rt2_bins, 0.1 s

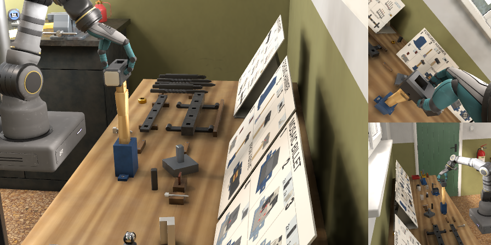R 394 -176 1065, 0 0 -100, 100 0 0, 34, tips 13 16 105, 17 62 105, 4 63 105. Camera 727 -1342 1396, -14 92 -36, 99 14 -2

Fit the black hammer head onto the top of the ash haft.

0 128 128 126 128 128 128 194 128 128 128 128 128 128 128 128 128
